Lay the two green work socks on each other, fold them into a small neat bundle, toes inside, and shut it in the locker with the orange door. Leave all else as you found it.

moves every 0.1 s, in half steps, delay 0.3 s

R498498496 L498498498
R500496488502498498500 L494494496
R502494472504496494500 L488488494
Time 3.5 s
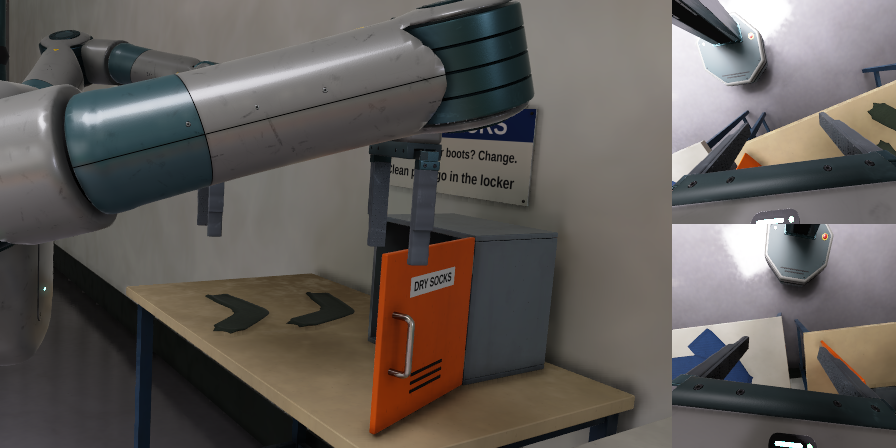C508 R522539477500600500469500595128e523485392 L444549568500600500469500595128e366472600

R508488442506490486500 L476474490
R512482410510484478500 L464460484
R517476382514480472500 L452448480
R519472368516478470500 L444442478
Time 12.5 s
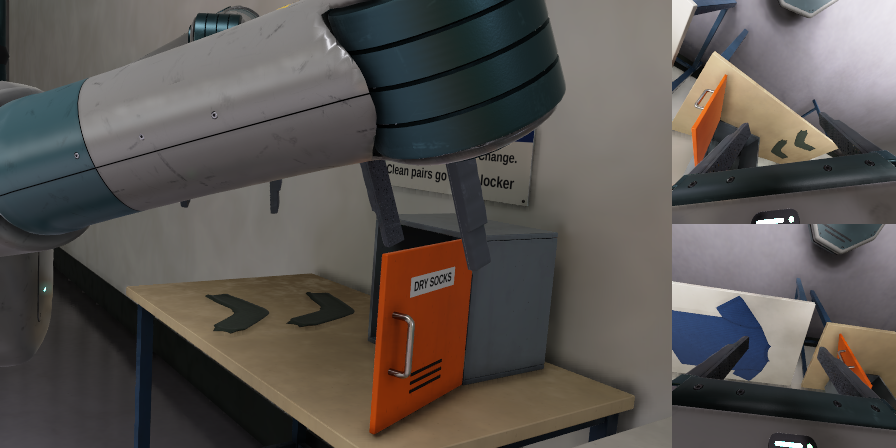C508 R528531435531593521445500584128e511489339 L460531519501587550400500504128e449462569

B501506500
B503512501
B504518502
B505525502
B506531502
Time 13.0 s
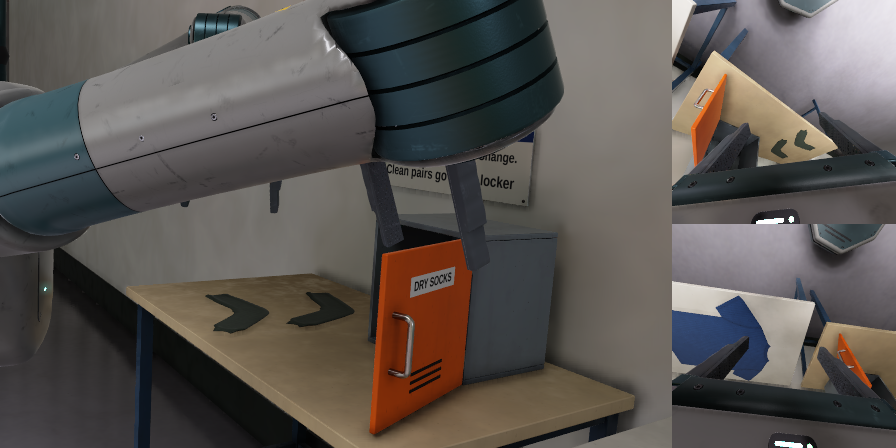C508 R528531436531593521445500584128e511489340 L460531520501587550400499504128e449462569

B508537502
B509542503
B510547504
B511552504
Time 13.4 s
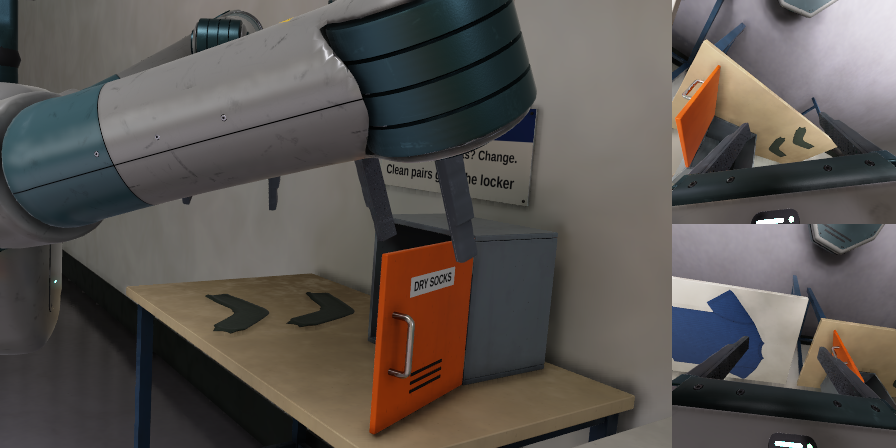C508 R527531448531593521445500583128e511489351 L458531532501587550400499503128e447462580

B512556504
B512560504
B513564505
B514568505
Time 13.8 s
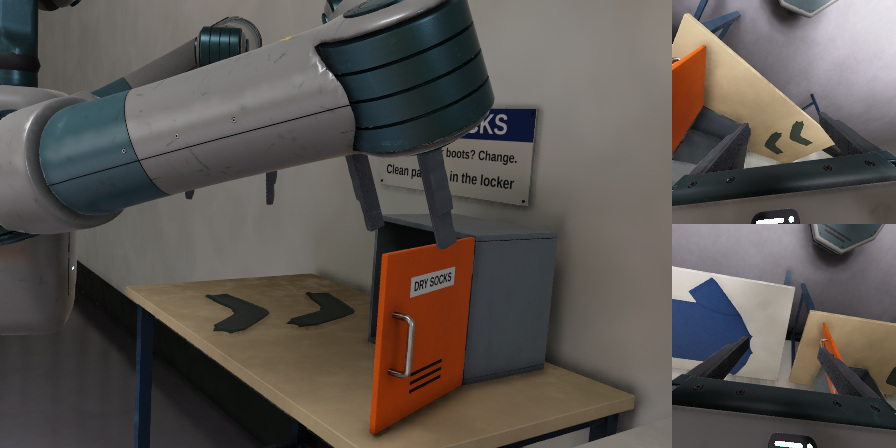C508 R525531470531593521444500583128e509489371 L455531553501587550400499502128e444462599

B515571505
B515573506
B515574506
B515575506
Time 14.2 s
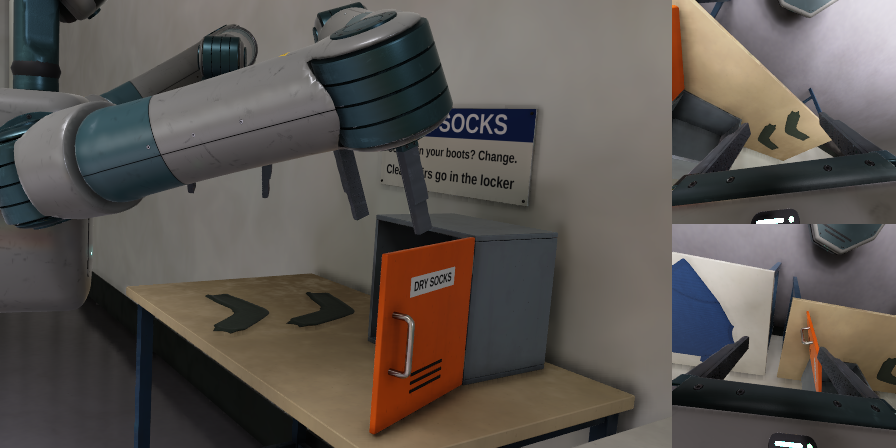C508 R521531499531593522443500582128e507489399 L451531581500587550400500501128e439462626

B515576505
B516576505
B516576506
B516575506
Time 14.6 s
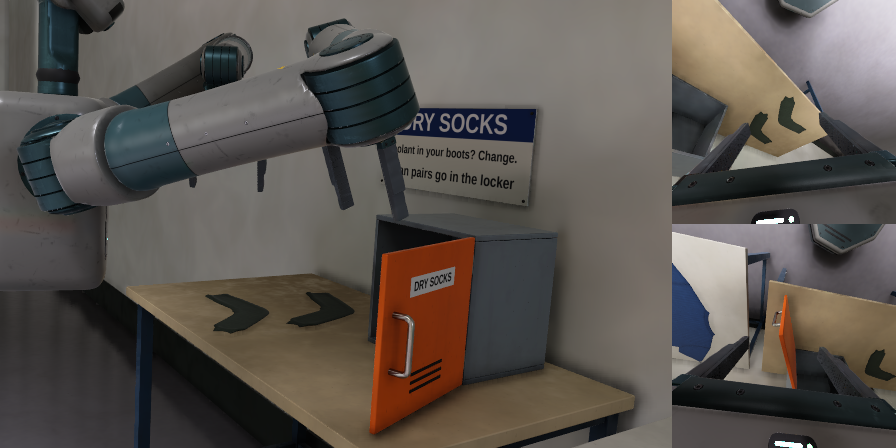C508 R516531532530593522441500581128e504489432 L445531613499587550400499499128e432462658

B515574506
B515571505
B514569505
B513566505
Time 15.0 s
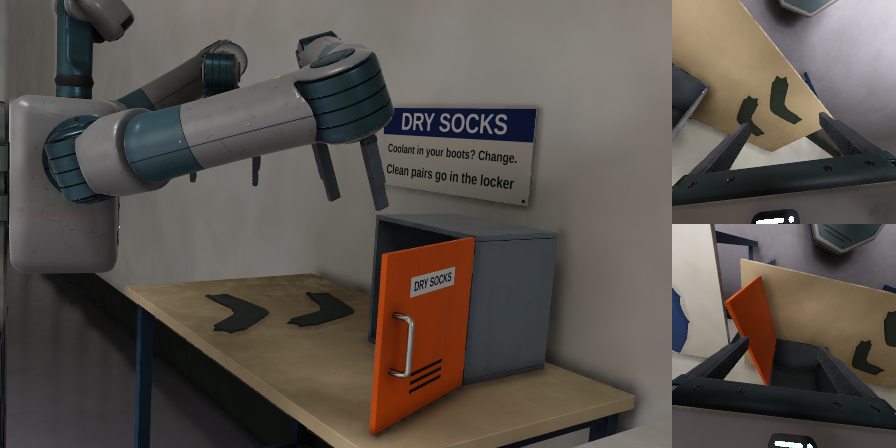C508 R511531566530593522440500580128e501489465 L438531646498587550400499497128e425462690

B513563505
B512559504
B511555504
B510550504
